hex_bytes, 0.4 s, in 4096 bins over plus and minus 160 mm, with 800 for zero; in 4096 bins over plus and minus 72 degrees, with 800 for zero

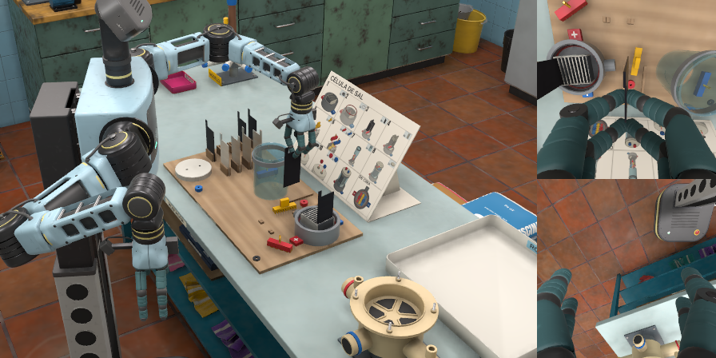R -223 930 1063, 0 100 0, -10 0 100, 112, tips 19 -66 131, 19 66 131, -19 66 131, -19 -66 131. L 90 1023 1770, -2 100 1, -54 -2 84, 0, tips 19 5 130, 19 -6 131, -19 -5 130, -19 5 130. Base. Camera 1248, 0 53 85, 100 0 0

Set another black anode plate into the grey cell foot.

8008008008008008000008008008008008008008008008008008008007FA7BE85580A7F97DCFFF80080180C800800800800800800800800800800800800
